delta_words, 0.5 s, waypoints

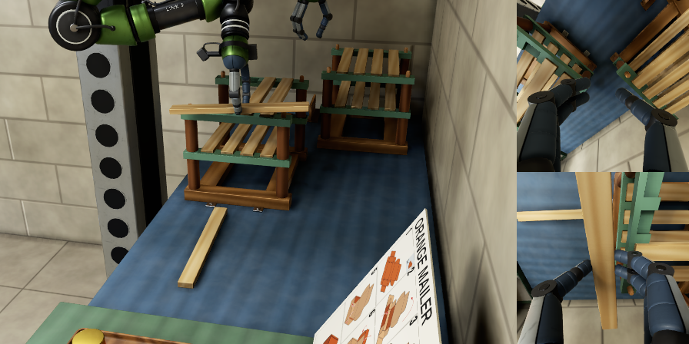R -43 407 1221, 5 100 1, 11 -2 99, 26, tips 0 -22 145, 12 22 147, -12 22 146. L 148 333 1628, -1 100 0, 90 1 44, 35, tips 0 27 146, 12 -25 146, -12 -26 147. Base. Camera 688, 0 43 91, 100 0 0

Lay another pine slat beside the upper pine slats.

R left 2 up 18 away 112 tipnear 1 ccw 45 tipleft 1 close 15t500516494i500486496m500487496 L right 28 down 20 away 36 ccw 7 close 1t500500500i500500500m500501500 B500500500
